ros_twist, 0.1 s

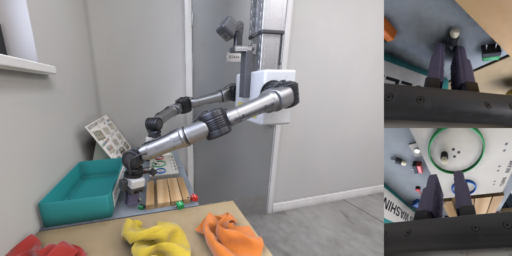R 614 -14 937, 1 17 -99, -100 0 -1, 19. L 716 270 868, 15 9 -98, -51 86 0, 13. Base. Camera 612 906 1292, -21 -95 -22, -98 22 -1

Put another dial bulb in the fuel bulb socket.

right_twist: {linear: {x: 0.000, y: 0.000, z: 0.000}, angular: {x: 0.00, y: 0.00, z: 0.00}}
right_gripper: {position: 0.019}
left_twist: {linear: {x: 0.000, y: 0.000, z: 0.000}, angular: {x: 0.00, y: 0.00, z: 0.00}}
left_gripper: {position: 0.000}
cmd_vel: {linear: {x: 0.000, y: 0.000}, angular: {z: 0.00}}
